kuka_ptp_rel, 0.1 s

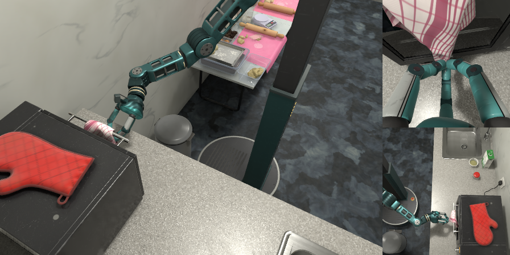R joints -54 36 44 90 -62 37, 324 614 1045, 7 85 -52, 79 -37 -49, 1, tips 0 -9 152, 8 4 153, -8 5 153. Torso joints 830. Camera -203 1060 1872, 29 -57 -77, -88 -48 2

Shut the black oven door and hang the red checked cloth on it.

PTP_REL {A1 -0.01, A2 0.11, A3 -0.25, A4 0.06, A5 0.01, A6 -0.13}
GRIP(28.9)
